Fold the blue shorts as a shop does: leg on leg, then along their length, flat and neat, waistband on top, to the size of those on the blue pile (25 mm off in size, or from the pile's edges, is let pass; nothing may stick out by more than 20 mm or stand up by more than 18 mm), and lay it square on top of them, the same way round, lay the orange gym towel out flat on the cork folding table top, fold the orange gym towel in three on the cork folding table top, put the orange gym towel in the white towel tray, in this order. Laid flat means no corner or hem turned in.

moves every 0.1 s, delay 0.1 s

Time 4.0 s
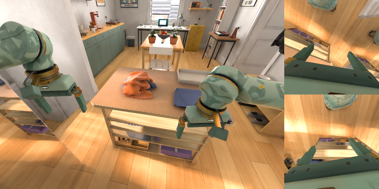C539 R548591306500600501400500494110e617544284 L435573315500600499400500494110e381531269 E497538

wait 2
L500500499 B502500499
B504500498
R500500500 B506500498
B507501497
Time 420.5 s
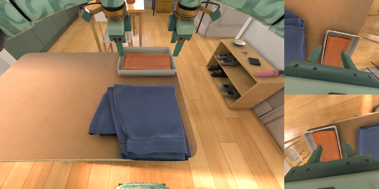C553 R533561356500597522501522403075e587522298 L478563355500597522499478597075e424520299 E500553

R516482473497500500512 L478482473497500500511
R517481472496500500500 L478482472496500500500
R517481472495500500511 L477481472495500501512
R517481472496500500500 L477481473496500501500
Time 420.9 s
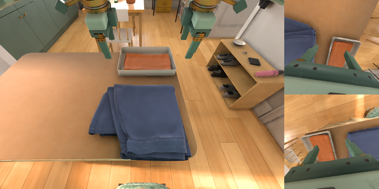C553 R541554345499598518501518402098e597518294 L469555344500598518499482598097e412515294 E500553

R517481472496500500509 L477481473496500500509
R516482473496500500500 L479482474496500500500
R514483475496500500503 L481484476496500501503
R511487481 L485488481497500501500
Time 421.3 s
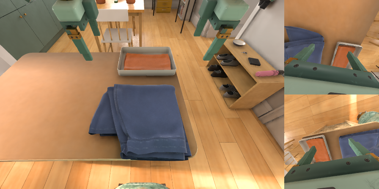C553 R548546333499599513502513401110e605513287 L460547332500599513499487599110e402509287 E500553

R508492488498500499500 L489491487498500500500
R504496493 L494495493498500500500
R501498497
hold
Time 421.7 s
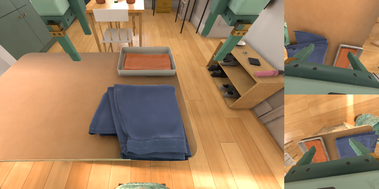C553 R551543329500599511502511401110e608511284 L456544328500599511499489599110e398506282 E500553

hold
hold
hold
hold
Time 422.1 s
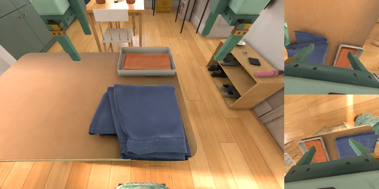C553 R551543329500599511502511401110e608511284 L456544328500599510499490599110e398506282 E500553

hold
hold
hold
hold
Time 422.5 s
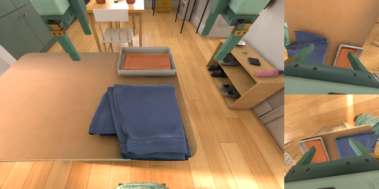C553 R551543329500599511502511401110e608511284 L456544328500599510499490599110e398506282 E500553

done
